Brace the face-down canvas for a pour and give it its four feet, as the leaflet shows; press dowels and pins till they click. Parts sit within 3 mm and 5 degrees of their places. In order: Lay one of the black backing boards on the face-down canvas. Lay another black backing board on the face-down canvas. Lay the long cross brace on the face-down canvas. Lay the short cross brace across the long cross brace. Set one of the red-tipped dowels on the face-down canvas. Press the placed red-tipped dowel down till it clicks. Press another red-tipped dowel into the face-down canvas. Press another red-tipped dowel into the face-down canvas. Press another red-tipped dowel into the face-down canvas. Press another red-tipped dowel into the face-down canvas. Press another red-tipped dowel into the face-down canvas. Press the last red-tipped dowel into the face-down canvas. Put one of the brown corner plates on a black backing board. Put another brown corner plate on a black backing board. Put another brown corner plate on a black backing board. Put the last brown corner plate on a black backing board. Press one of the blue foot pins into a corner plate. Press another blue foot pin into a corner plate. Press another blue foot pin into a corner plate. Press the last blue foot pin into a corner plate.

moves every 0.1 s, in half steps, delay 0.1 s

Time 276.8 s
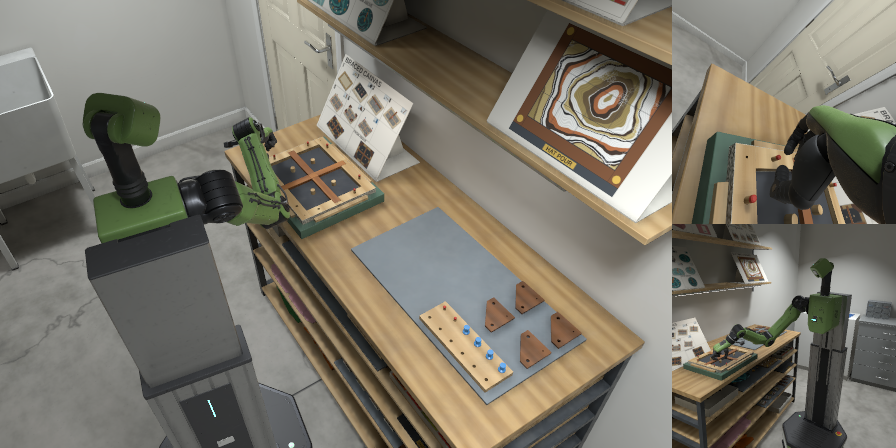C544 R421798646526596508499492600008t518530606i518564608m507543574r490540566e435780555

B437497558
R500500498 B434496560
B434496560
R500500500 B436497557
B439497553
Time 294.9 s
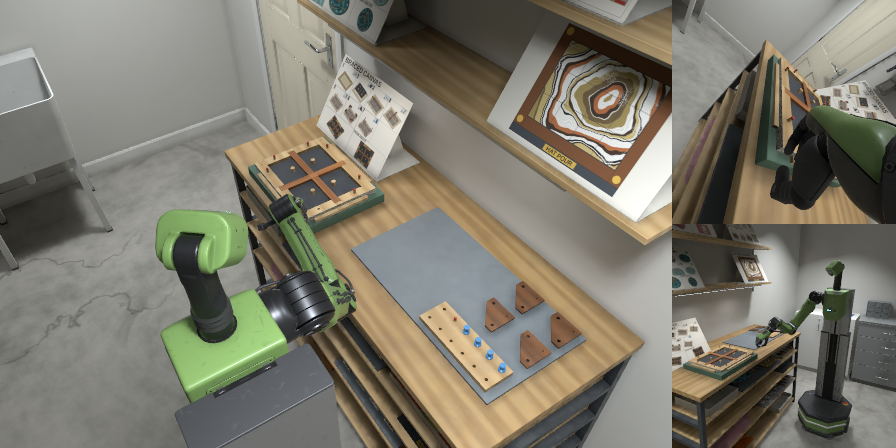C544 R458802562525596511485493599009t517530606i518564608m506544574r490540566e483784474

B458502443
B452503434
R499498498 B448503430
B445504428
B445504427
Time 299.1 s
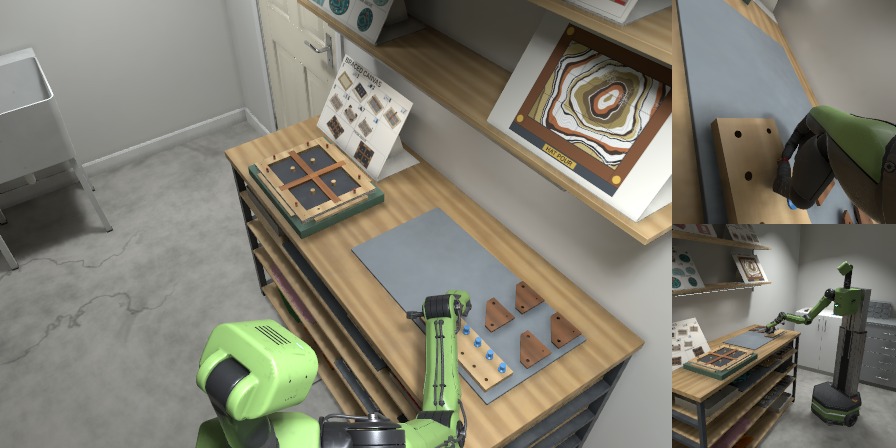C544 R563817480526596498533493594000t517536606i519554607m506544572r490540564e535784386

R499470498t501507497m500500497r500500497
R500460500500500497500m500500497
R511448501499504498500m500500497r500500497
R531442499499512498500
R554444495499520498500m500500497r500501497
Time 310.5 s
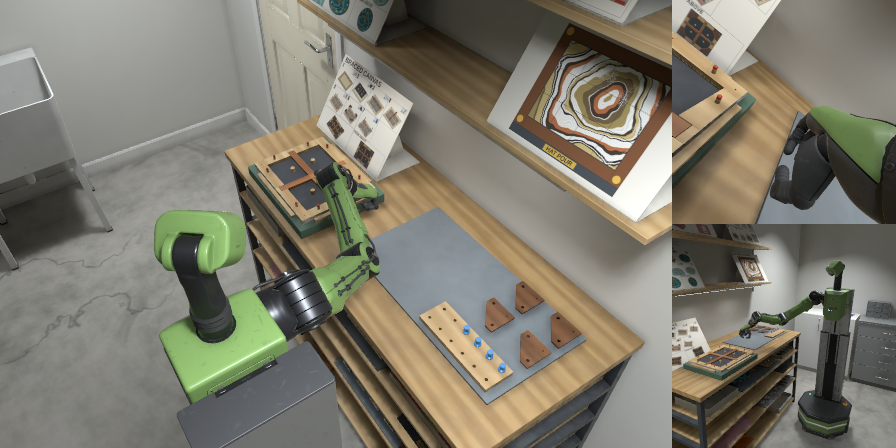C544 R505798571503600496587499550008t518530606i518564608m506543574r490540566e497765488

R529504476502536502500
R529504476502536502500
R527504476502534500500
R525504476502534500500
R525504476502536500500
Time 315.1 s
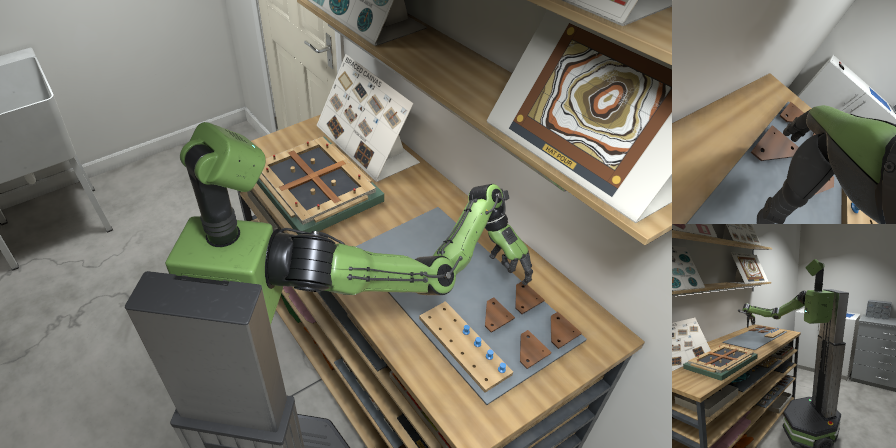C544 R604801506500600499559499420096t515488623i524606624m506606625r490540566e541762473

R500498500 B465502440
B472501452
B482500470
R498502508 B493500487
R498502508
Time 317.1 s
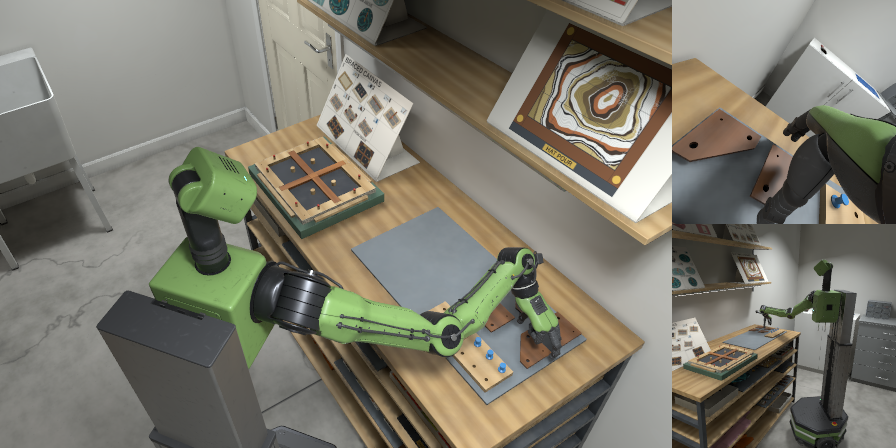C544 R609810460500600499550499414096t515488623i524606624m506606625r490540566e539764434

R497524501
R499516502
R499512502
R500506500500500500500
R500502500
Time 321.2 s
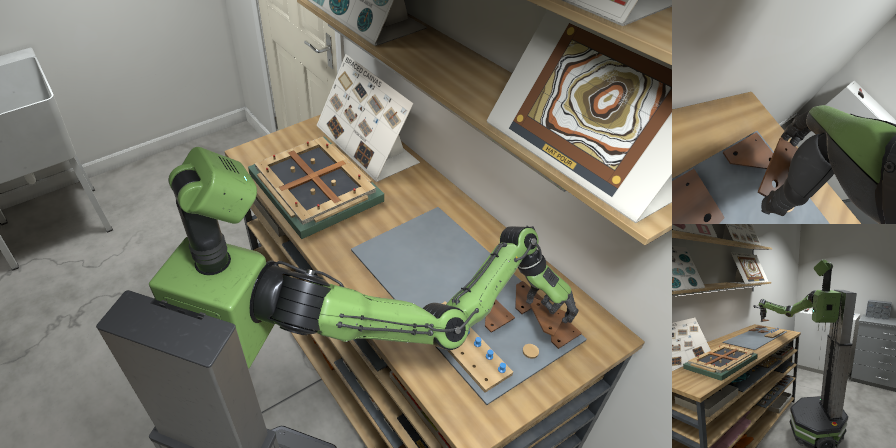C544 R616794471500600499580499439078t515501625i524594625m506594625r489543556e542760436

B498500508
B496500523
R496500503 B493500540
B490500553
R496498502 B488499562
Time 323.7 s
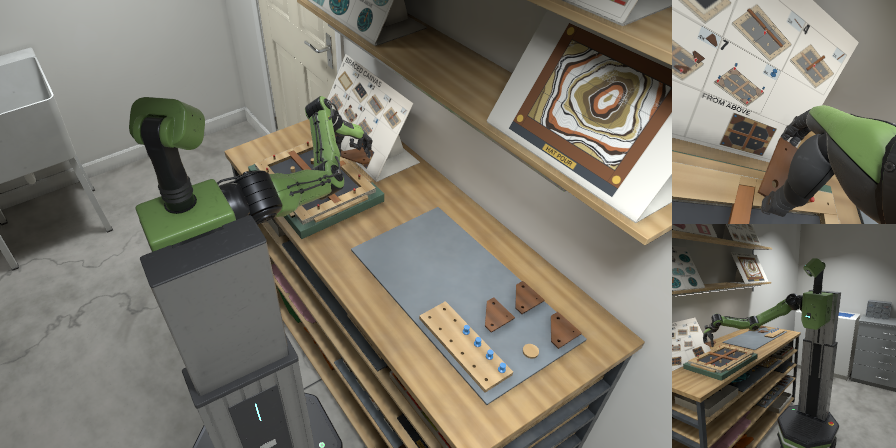C544 R488795653501600499597499526078t515500624i524594625m506594625r489543555e470760573

R502496498 B532502542
B523501531
R504496498 B514501518
B505501507
R506498496
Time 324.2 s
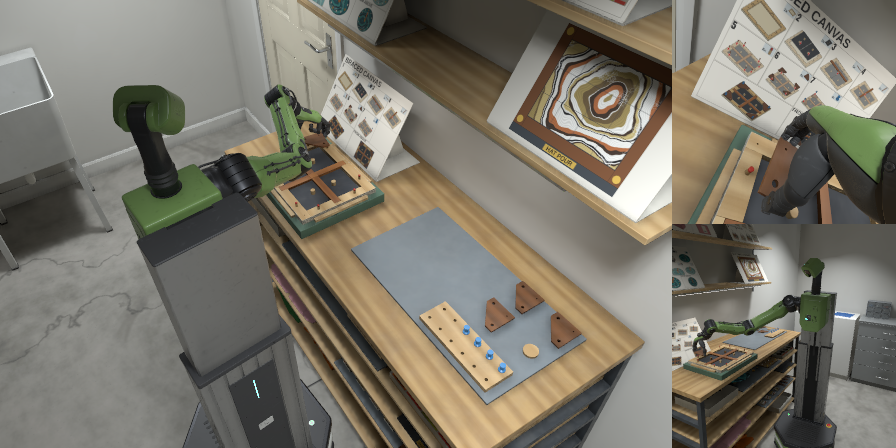C544 R463794670501600499593499536078t515500624i524594625m506594625r489543555e453760588

R504498498
hold
hold
hold
hold
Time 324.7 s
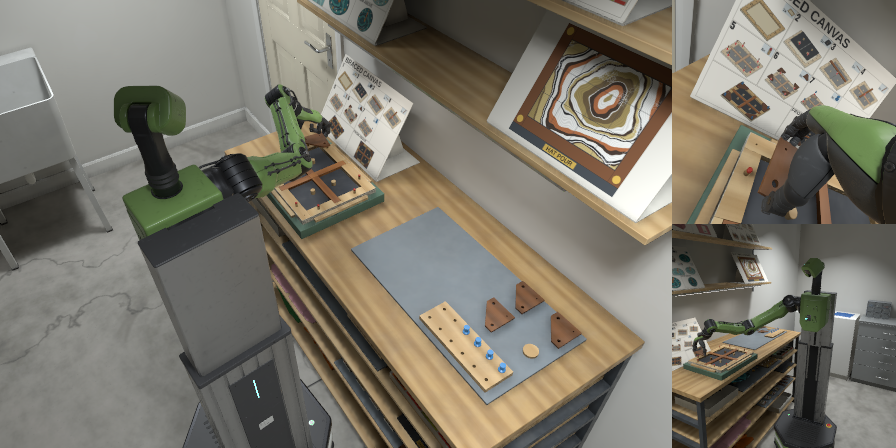C544 R463794669501600500593499536078t515500624i524594625m506594625r489543555e454760588

R500498502500498500500 B500500500
R502500526500486502500
R502504550500474504500
R501518544500478504500
R500532524502486502500
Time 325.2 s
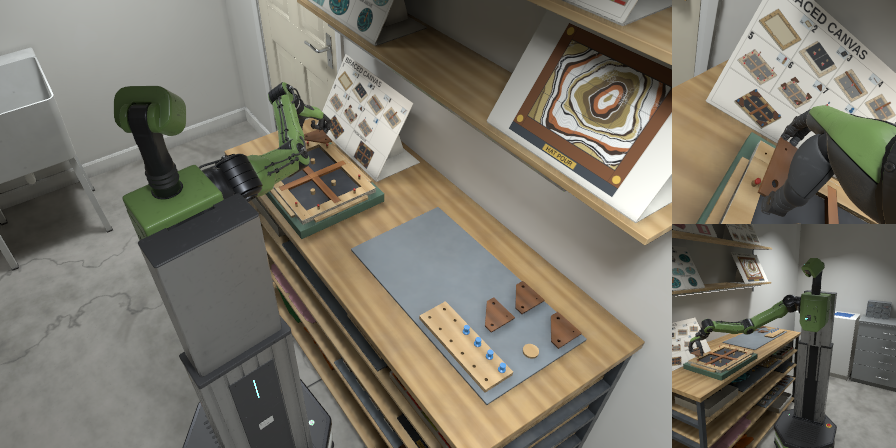C544 R464796677499600499588501548078t515500624i524594625m506594625r489543555e451757591

R501524510
hold
hold
hold
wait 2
R501480488498502496500
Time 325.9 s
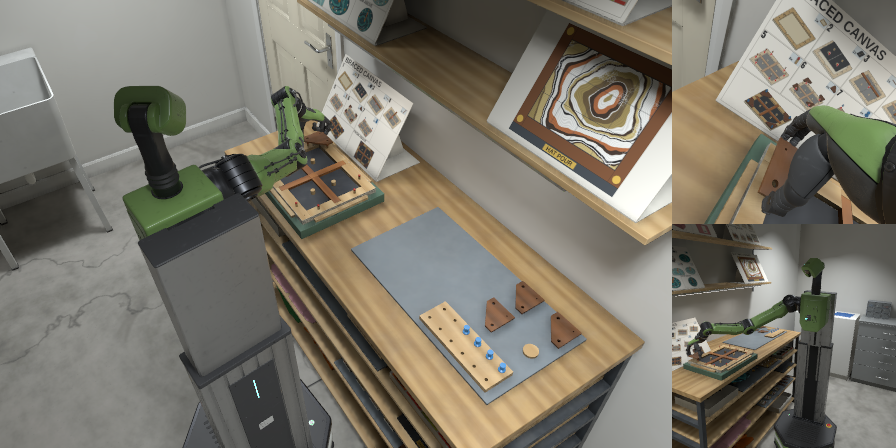C544 R464799678499600500586501550078t515500624i524594625m506594625r489543555e450757591

R502466476498504494500
R503474482
R501492492500500498500
hold
hold
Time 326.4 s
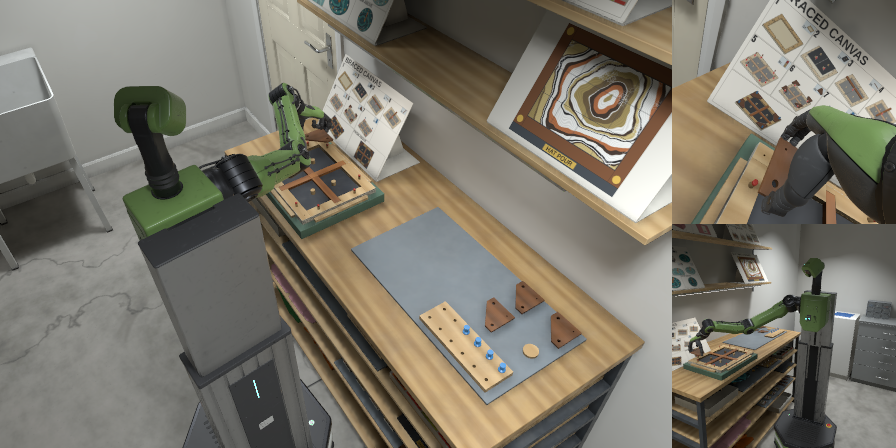C544 R465794675502600499587499549078t515500624i524594625m506594625r489543555e453758590

hold
hold
B503500500
B510500500
R498500502498500500500 B515500499
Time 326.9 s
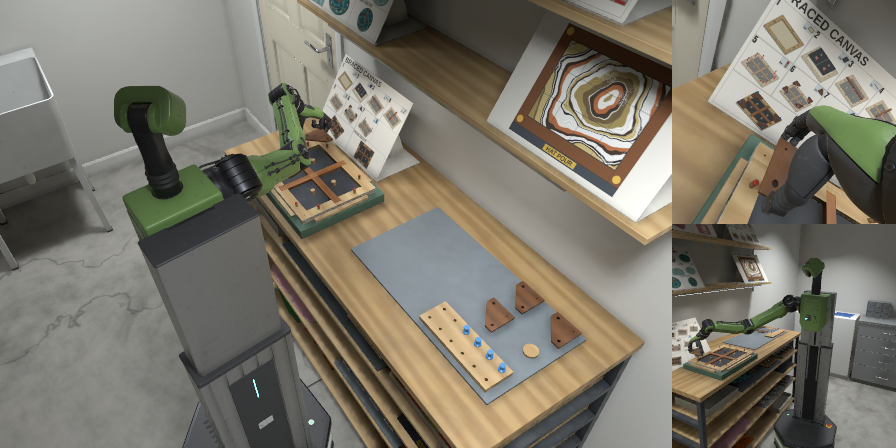C544 R464794675502600499587499549078t515500624i524594625m506594625r489543555e452758590

B512500498
hold
hold
hold
hold
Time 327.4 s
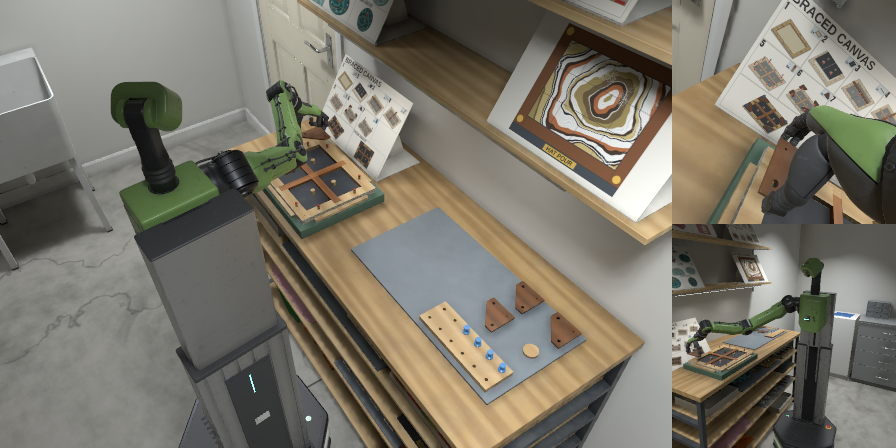C544 R463794678502600499587499549078t515500624i524594625m506594625r489543555e450758594

hold
R502522502 B500500500
R510536497500498498500
R510526497
hold
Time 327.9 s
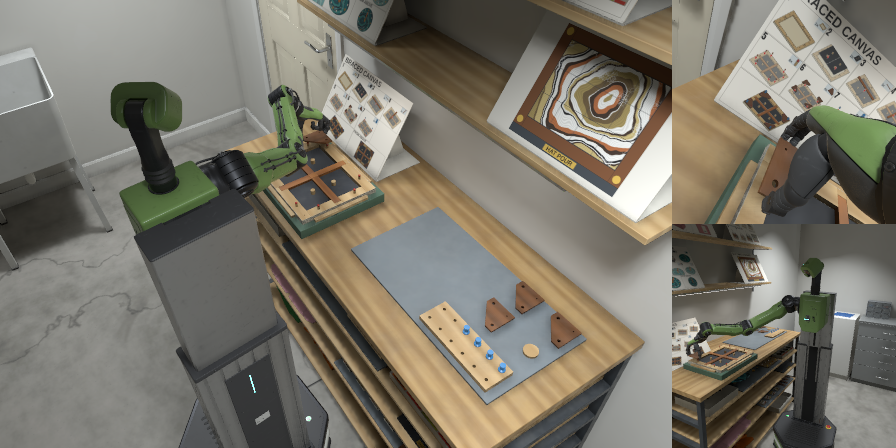C544 R464799678503600498587499549078t515500624i524594625m506594625r489543555e450759593

hold
hold
hold
R500500498
R500502498
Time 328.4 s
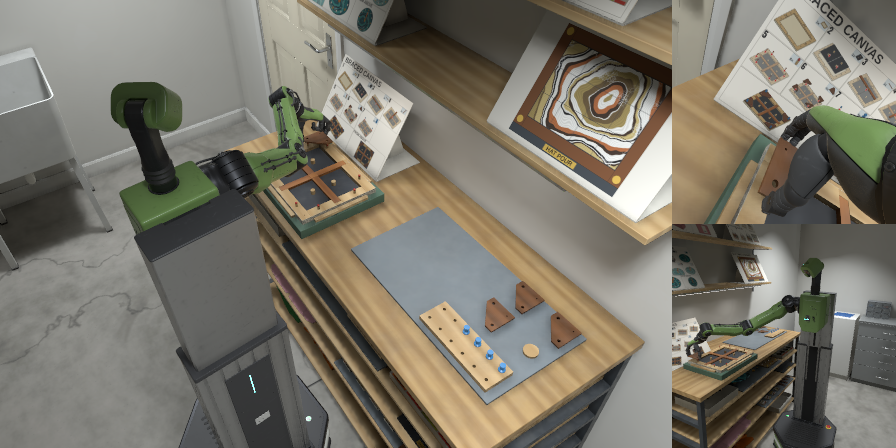C544 R464799678503600498587498550078t515500624i524594625m506594625r489543555e450759593

R500504496500502500500
R500506496
R500506496
R500506498
R498506500
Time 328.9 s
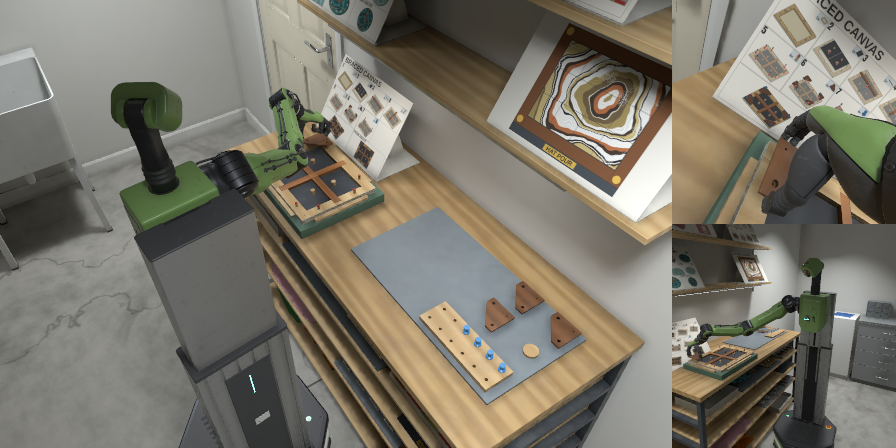C544 R464801678503600498587498549078t515500624i524594625m506594625r489543555e450760592

R500508500
R500508500
R500506498
hold
hold
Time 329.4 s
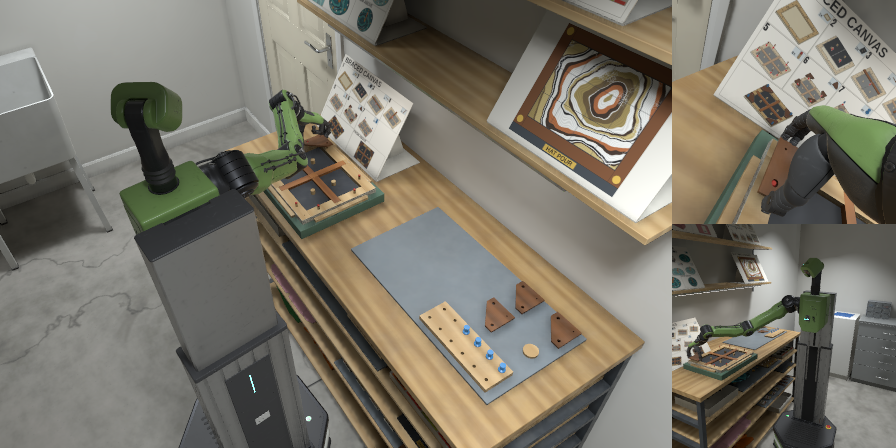C544 R464803678503600499587498549078t515501624i524594625m506594625r489543555e450760592

hold
R500496500
R500492500
R500488500
R500488500
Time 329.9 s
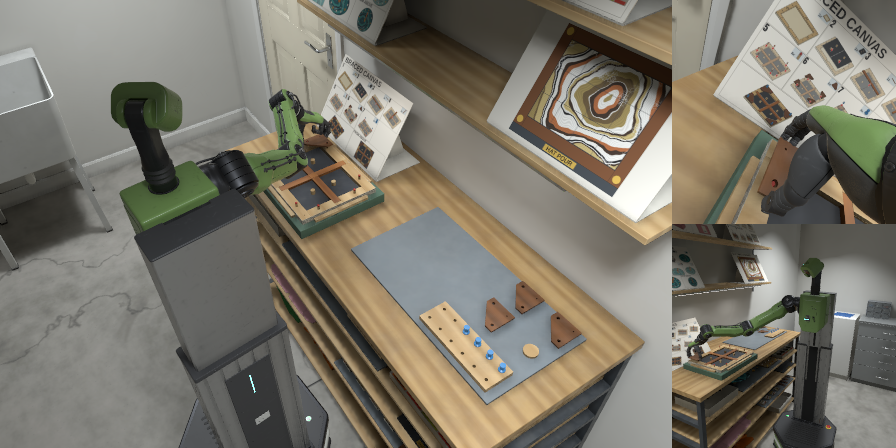C544 R464802678503600498587499549078t515501624i524594625m506594625r489543555e450760592

hold
hold
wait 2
R498502500502500500500
R498504500502498500500
R498504500
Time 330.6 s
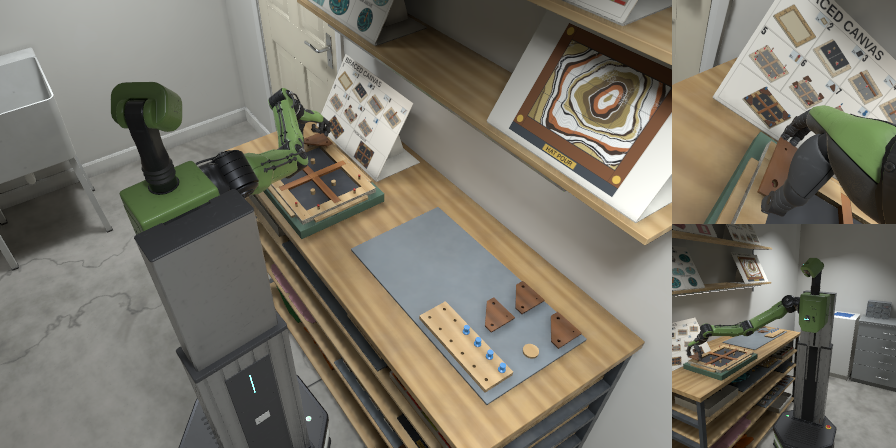C544 R464801678503600499587498549078t515500624i524594625m506594625r489543555e450760592

R500506500
R500508500
R500508500
hold
hold
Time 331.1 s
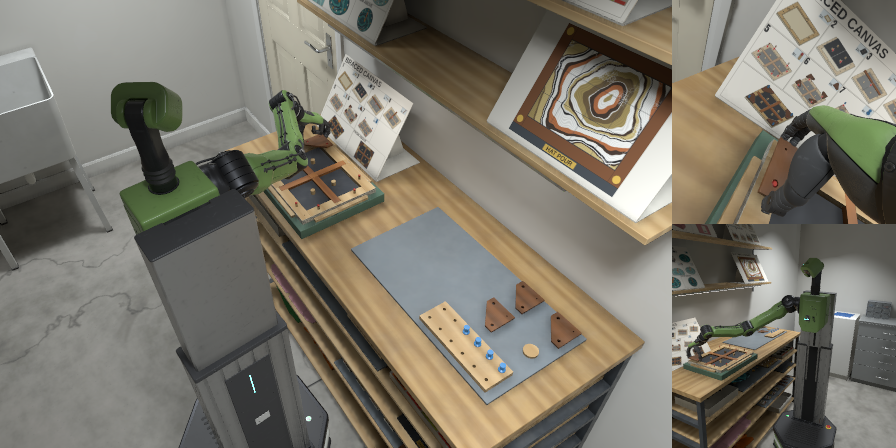C544 R464803678503600499587498549078t515500624i524594625m506594625r489543555e450761592

hold
R500504498
R500508500
R500508500
R500504500502500500500
R500504500
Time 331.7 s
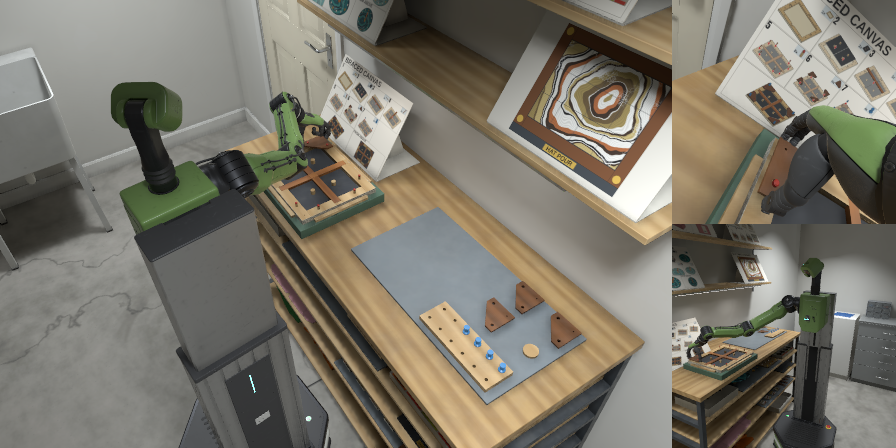C544 R464804678503600500587498549078t515500624i524594625m506594625r489543555e450761591

R500502500
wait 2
Rt500506500i499497500m500497500
Rt501500500i500500501m500499500
Rt500499500i500502500m500502500
Rt500498500i500503500m500503500
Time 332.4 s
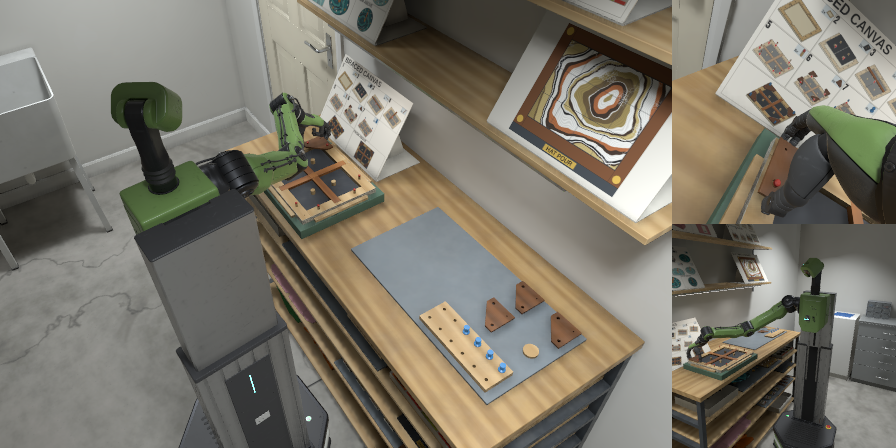C544 R464805678503600500587498549080t515499624i524595626m506595625r489543555e450761591

Rt500497500i500504499m500504500
Rt500494500i500505500m500505500r500499503
Rr501498506
Rr501498508
hold
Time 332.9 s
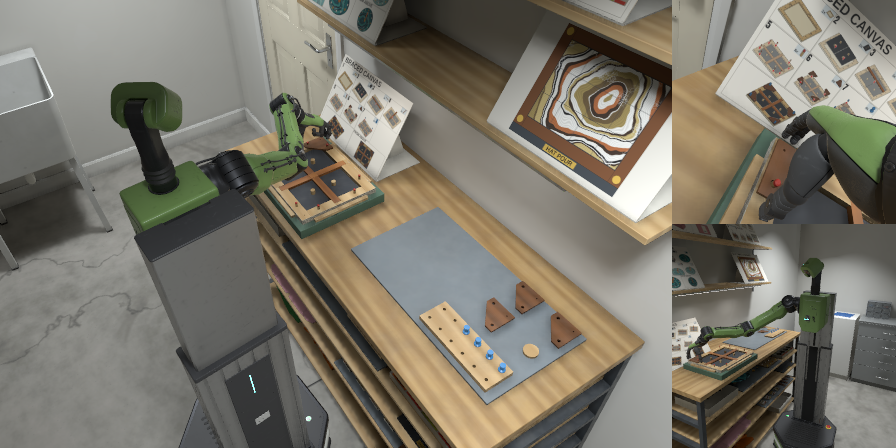C544 R464805678503600500587498550093t515493624i524601625m507601625r490541560e450761591

Rr500499504
R500496500r500500503
R500488500r500500502
R498484500
R500488498
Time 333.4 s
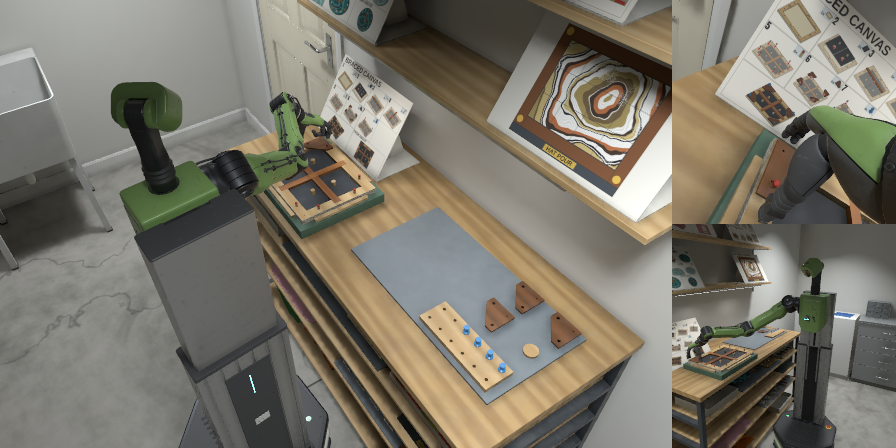C544 R464804678503600500587498549093t515492624i524601625m507601625r490540566e450761592

R500492498
hold
hold
hold
R500488500500500500500
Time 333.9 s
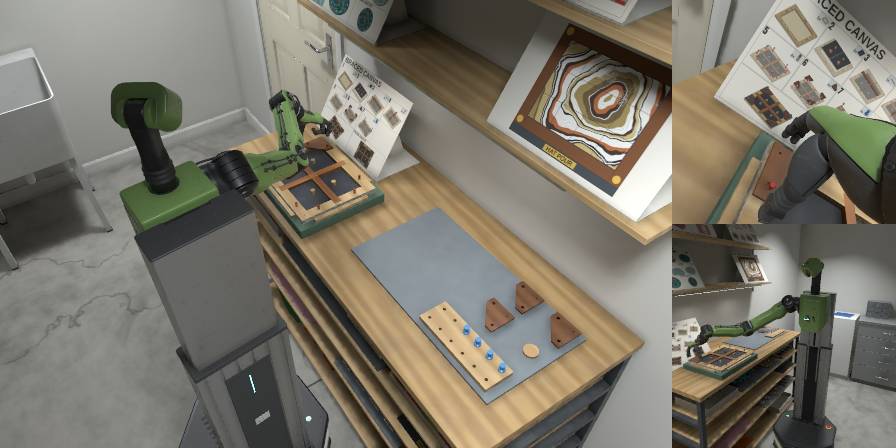C544 R464802678503600500587497549093t515492624i524601625m507601625r490540566e450761592

R500478498
R504470494498506500500
R511468485498514500500
R518476475498522500500
R524488466498530500500
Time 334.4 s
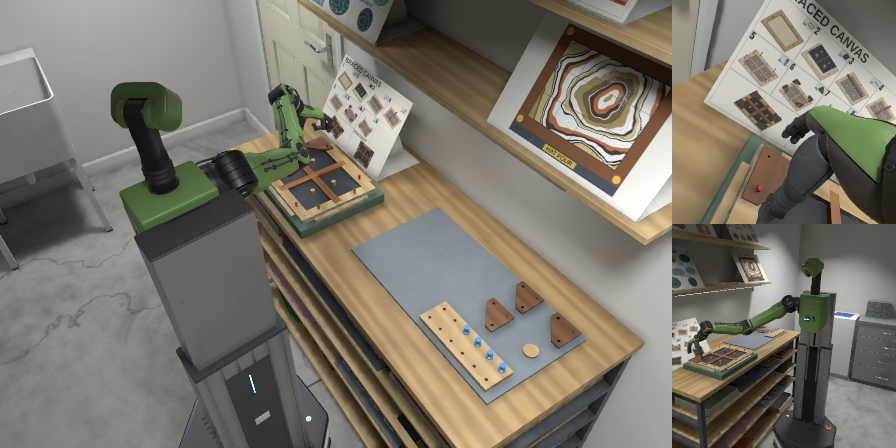C544 R466795675503600498591498540093t515492624i524601625m507601625r490540566e452758592

R527494462498534500500
R527494462498534498500
R525492460498534496500
R523490460500534496500
R523490460500534496500
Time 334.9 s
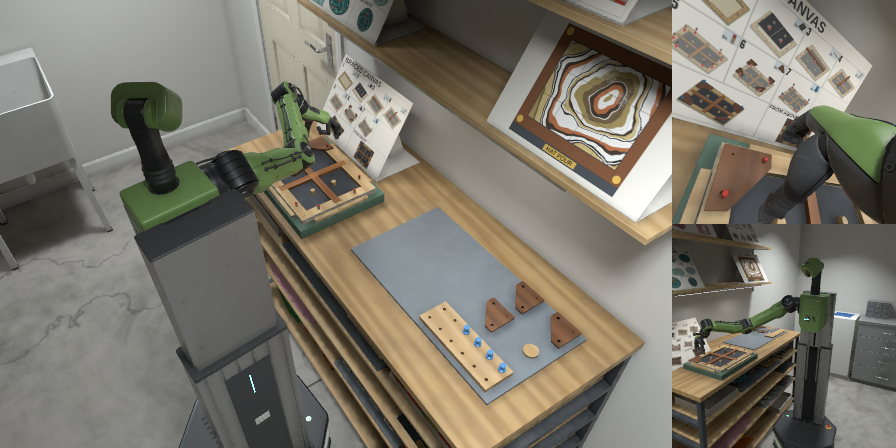C544 R472793666504600496599496512093t515492624i524601625m506601625r490540566e455758591

R521490462500532494500
R512494477500520496500
hold
R500498498
hold
hold
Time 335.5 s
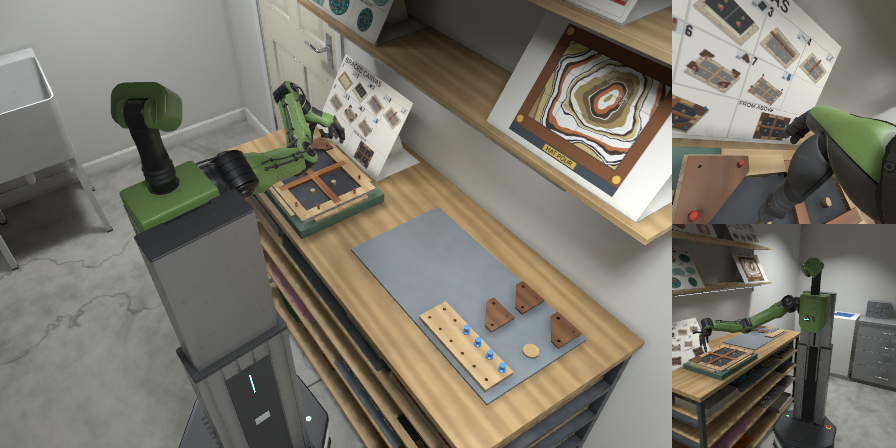C544 R476792660506600496600493493093t515492624i524601625m506601625r490540566e457757591

B496500494
B490500484
B483500472
R506498495 B477501461
R505498495 B471501450
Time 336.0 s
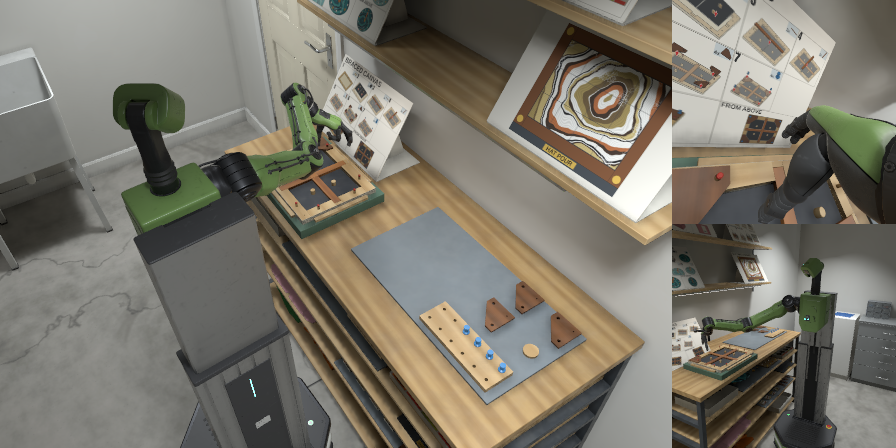C544 R489792651506600495599493488093t515492624i524601625m506601625r490540566e469757580

B465502443
B460502436
R501498498 B457503430
B455503426
B453503424
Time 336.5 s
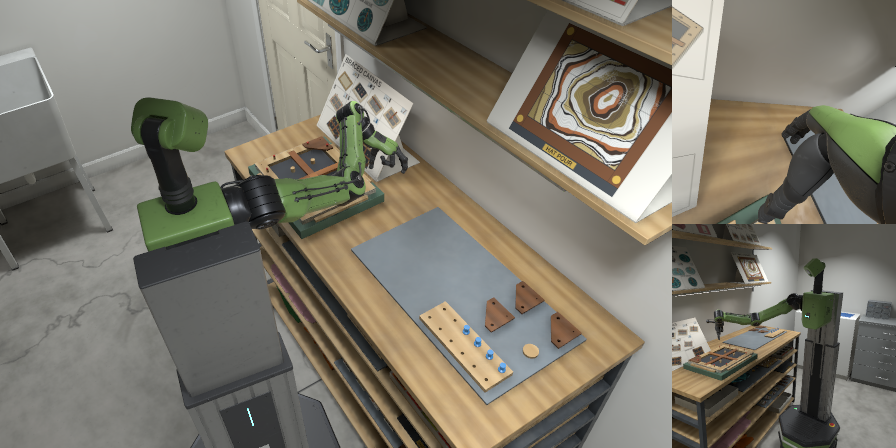C544 R537792605505600493593493464093t515492624i524601625m506601625r490540566e502757540

R497498499500500500500 B453503423
B453504423
B455503427
B458503433
B462503438
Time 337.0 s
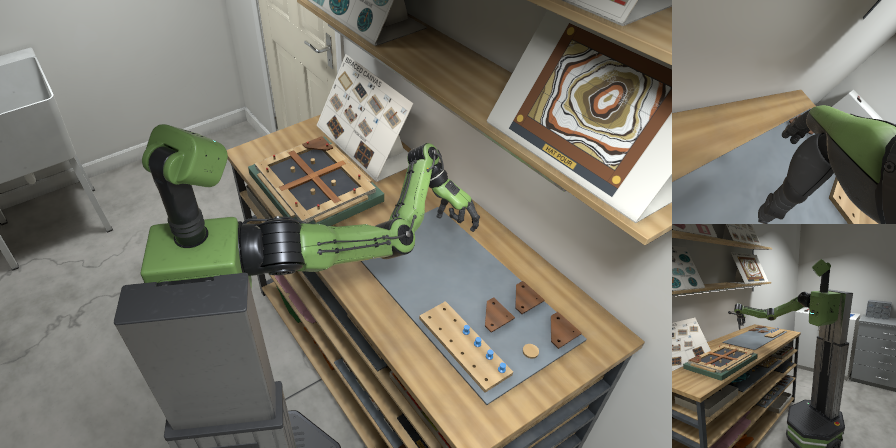C544 R577792538502600492579493439093t515492624i524601625m506601625r490540566e525757487

R497500503 B466502445
B472502456
R497500503 B478501465
B485501476
R496500504 B492501487
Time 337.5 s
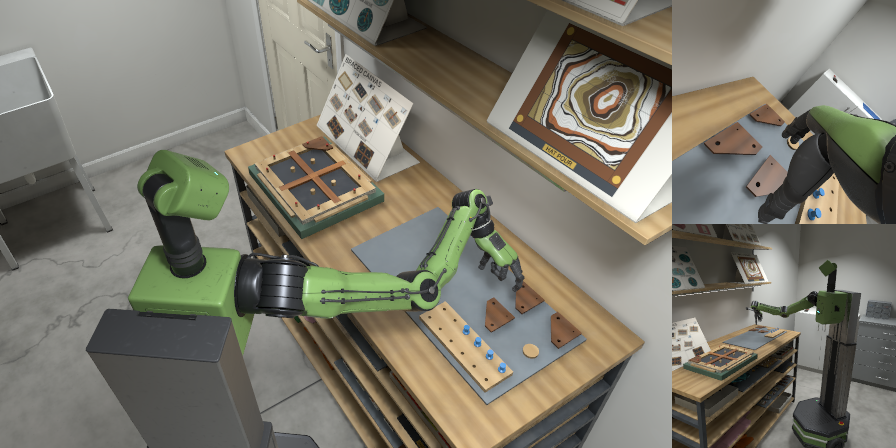C544 R591792494501600492567494426093t515492624i524601625m506601625r490540566e530757457

R496500507
hold
hold
R500500497
hold
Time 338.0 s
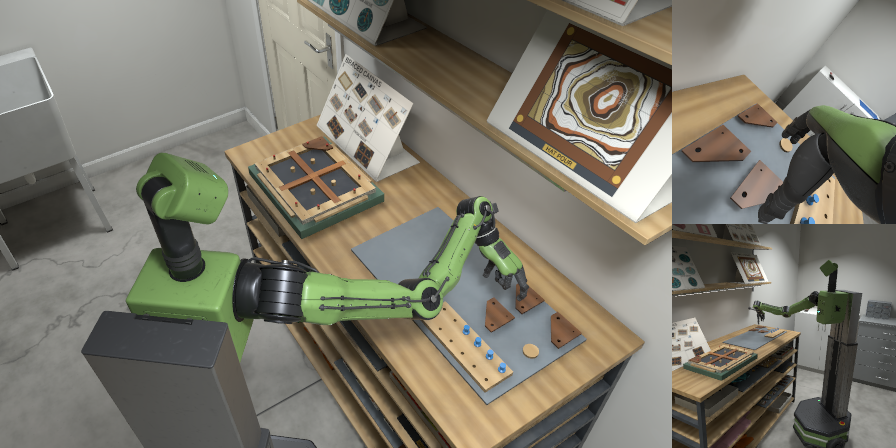C544 R592792489501600492566493425093t515492624i524601625m506601625r490540566e530757453

hold
hold
hold
R503518497503512500500
R502536494506522500500
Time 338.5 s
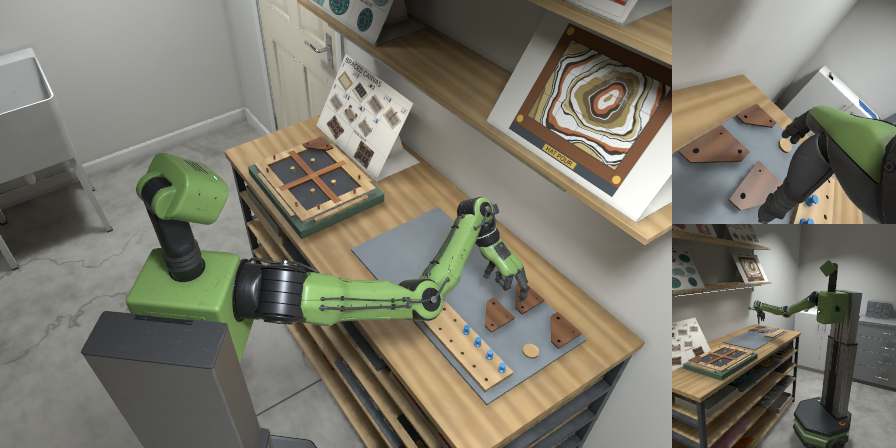C544 R592792489501600492566493425093t515492624i524601625m506601625r490540566e530757453

R501544496506524500500
R500546497506522500500
R498544499504514501500
R498536499
R498522499
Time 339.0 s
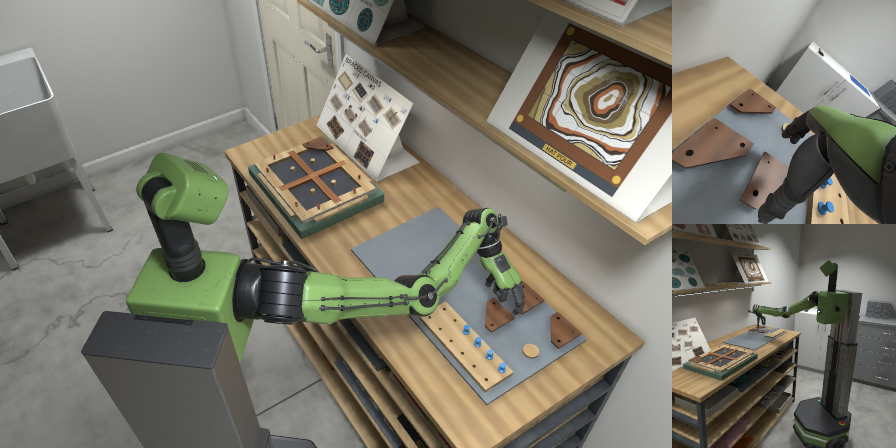C544 R593803488500600497550498414093t515492624i524601625m506601625r490540566e529758457

hold
hold
hold
hold
R500510500501500498500
R500522500
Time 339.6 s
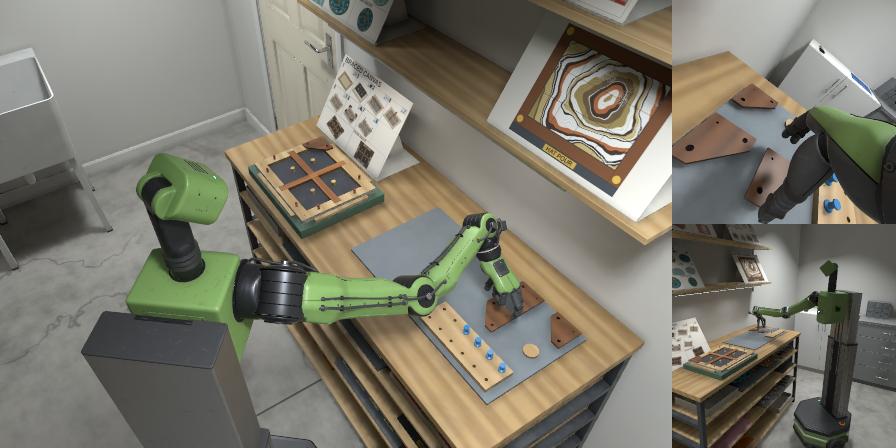C544 R593807488500600497550498414093t515492624i524601625m506601625r490540566e528759457

R499530502501500498500
R502530501
R500526500503502500500
R499520502
R499514502
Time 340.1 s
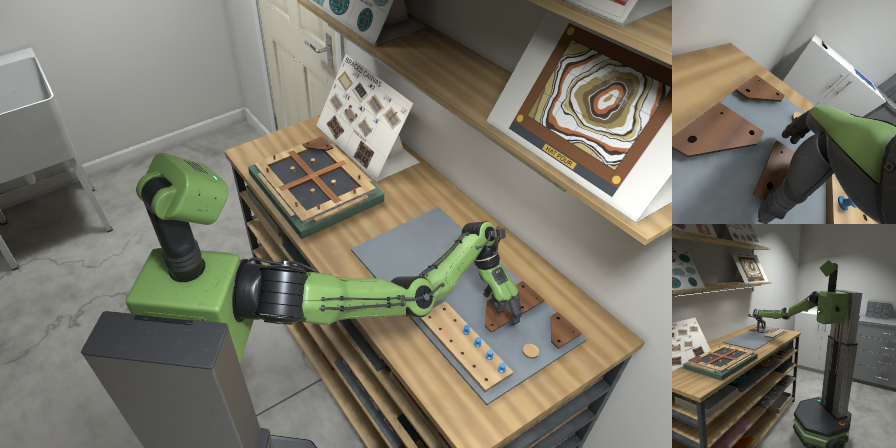C544 R593814488500600499550499413093t515492624i524601625m506601625r490540566e527761458

R500510500
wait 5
R499500502
hold
hold
hold
Rt500506500i499495500m500495500
hold
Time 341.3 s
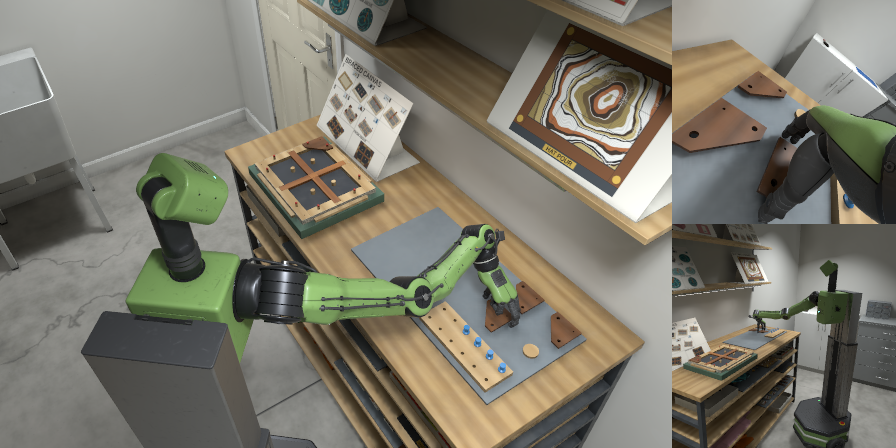C544 R593816488501600499550499413093t515493624i524601625m506601625r490540566e526761459

Rt500506500i500496500m500495500
Rt500505500i500496500m500495500
Rt500506500i500496500m500495500
Rt500501500i500496500m500499500
Rt500505501i500499500m500499500
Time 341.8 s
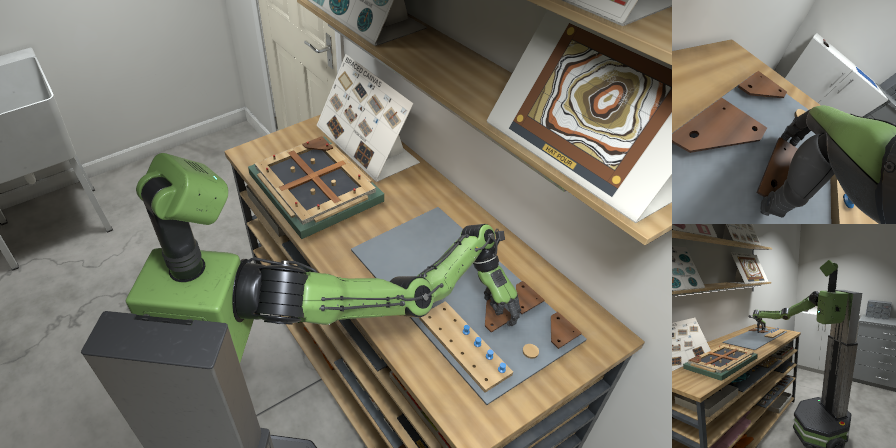C544 R592816488501600499550499413080t515499624i524594625m506594625r490540566e526761459

Rt500510501i500498501m500497500r500500498
Rt500515501i500496501m500494500r500500497
hold
R500492500i500494501r500500497
R500482500m500493500r500500497
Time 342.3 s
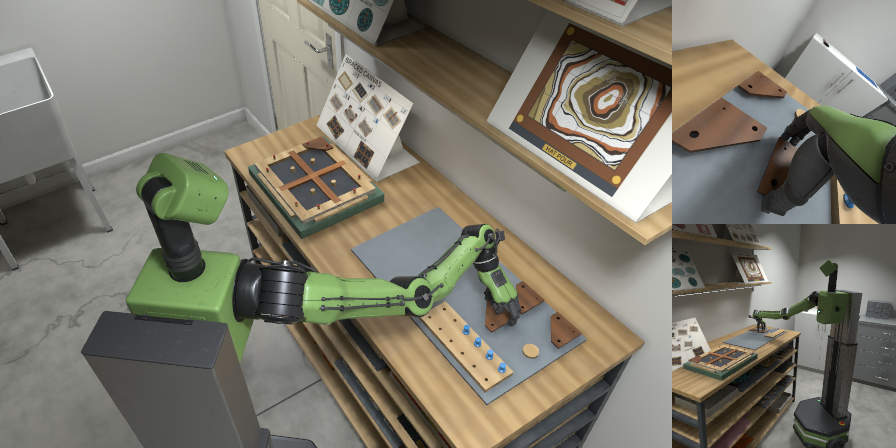C544 R593815488501600499550499413078t515501624i524595626m507595625r490540563e526761459

R503468500498498499500
R506456500497494497500r500500497
R518456497498486496500
R536468494498476490500
R548480494499468486500r500501498
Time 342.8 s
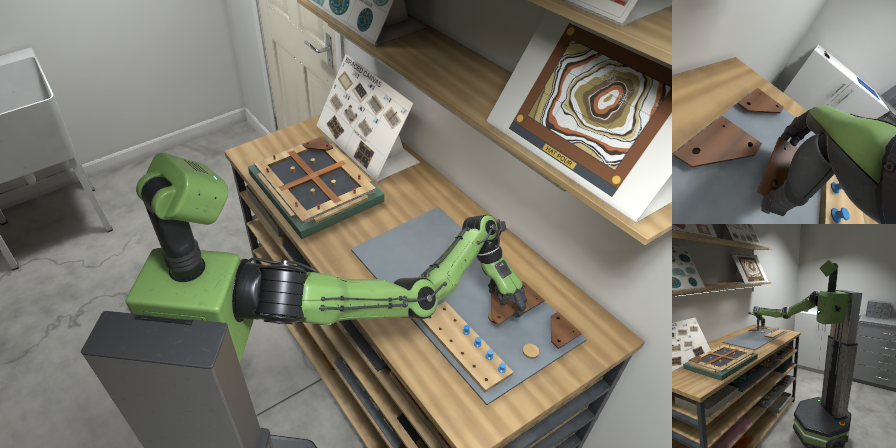C544 R597805487505600498559495419078t515501624i524594626m507595625r490540559e529759454

R549486495497466485500
R545490497497468485500
R542492497496468483500t501512500i499494500r500501499
R539492497494468482500
R541492495496468480500
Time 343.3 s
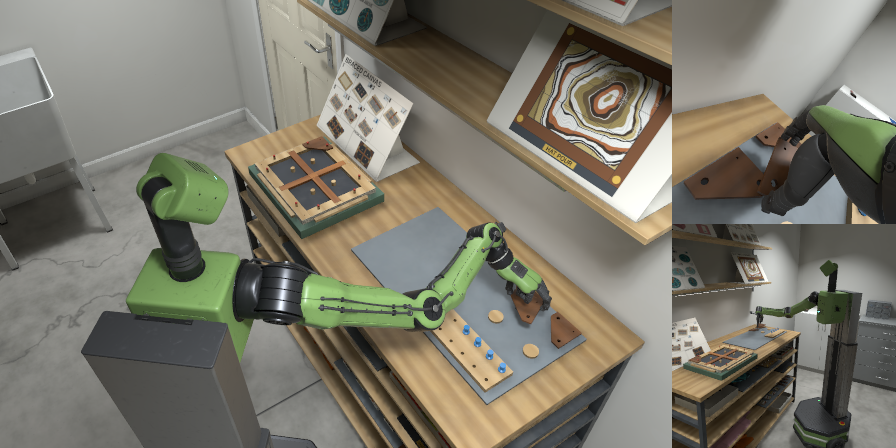C544 R610802486521598498579482442078t515501624i524594625m507595625r490542557e531760445

R539494497496468480500t501512501r500501499
R537492497496468480500
R535492493496470480500
R533492492496470480500
R532494490496468480500
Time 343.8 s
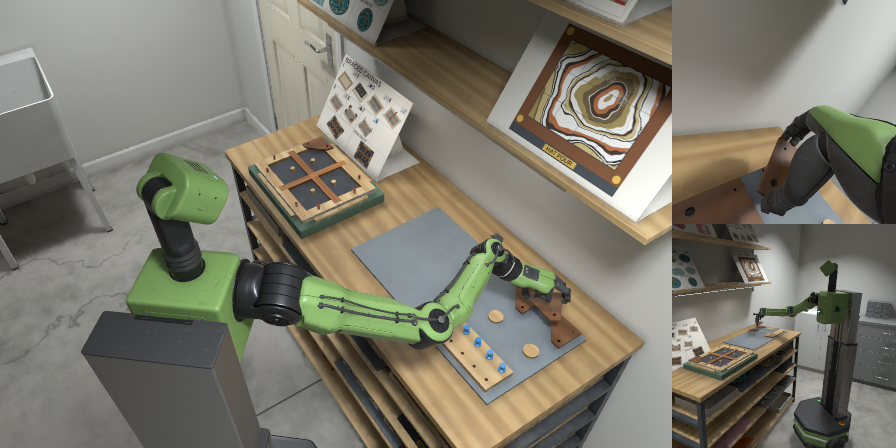C544 R621800485538592502588464468078t516501624i523594625m507594625r490543556e534758433

R530492489496468480500
R527492487496468483500
R524494484496468486500
R521496481496466489500
R518496479495464490500
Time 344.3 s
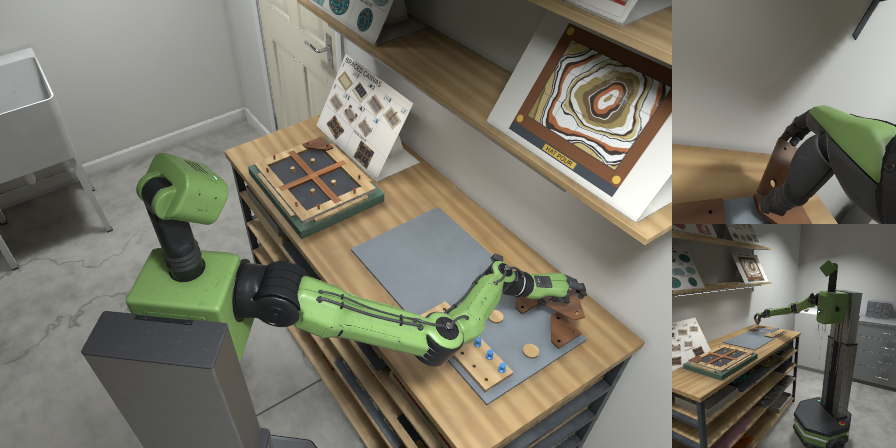C544 R629799481549586512587450498078t516501624i523594625m507594625r490543556e537750421

R517498477494464495500
R512500476493464499500
R507502477490466505500
R502504476489466509500t499513501i500495501
R498504475488468514500
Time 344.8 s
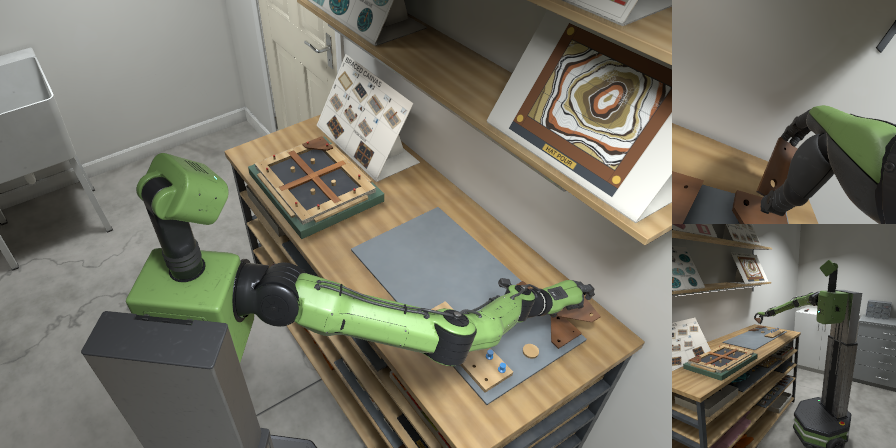C544 R632799476544587521583451528078t516501624i523594625m507594625r490543556e540739415

R495504475487470515500
R492502475484470515500
R490500475483472517500
R487496475483472517500
R485492474483474517500
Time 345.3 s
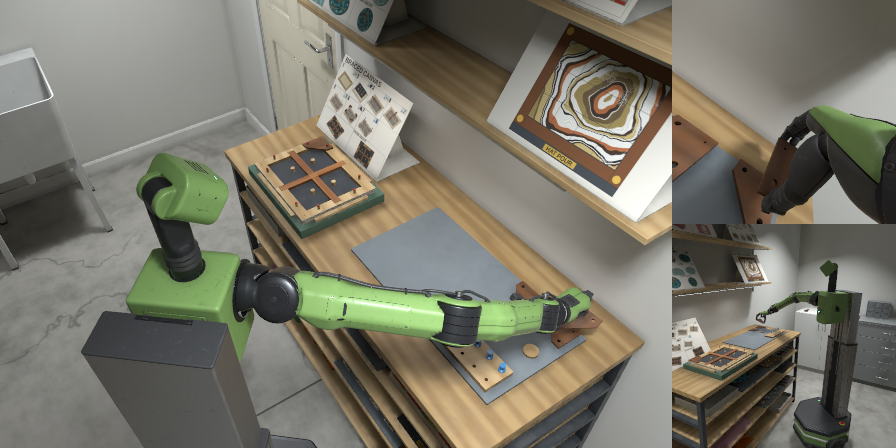C544 R629800469525595518577469557078t515501625i524594626m507594625r490543556e543727416

R484488476482474518500
R481482476482474518500
R481478476482474518500
R477474475482474518500
R480480480485480514500
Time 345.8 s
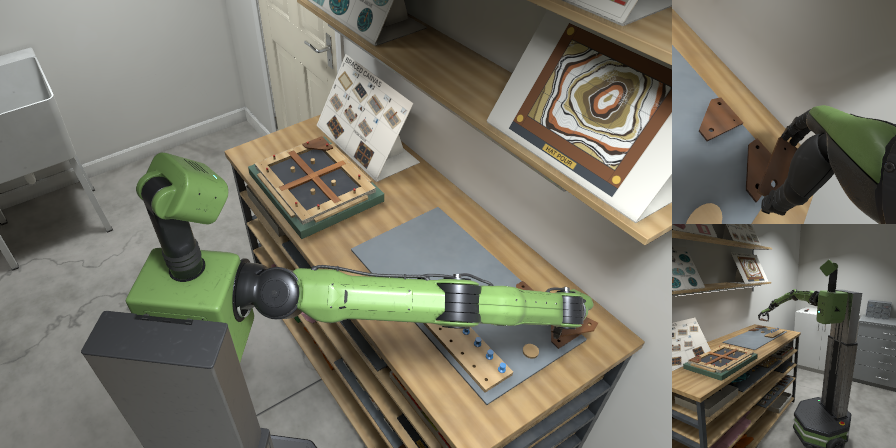C544 R623795461503600504561495579078t515501625i524594626m507595625r490543556e544721423

R488488492492490506500
hold
Rt501512500
hold
B497500504
B490500517
